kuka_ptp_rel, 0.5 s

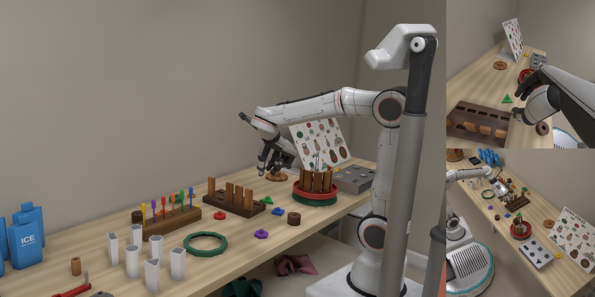R joints -12 -5 114 -68 79 103, 574 -46 171, 35 0 -94, 3 -100 2, 29, tips 21 41 177, 33 91 178, 9 92 178, -14 57 94, -30 56 84. Torso joints 320. Base. Camera -536 1112 734, 73 -62 -29, -64 -77 2

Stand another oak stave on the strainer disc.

PTP_REL {A1 -7.09, A2 4.01, A3 1.04, A4 0.10, A5 -4.27, A6 5.38}
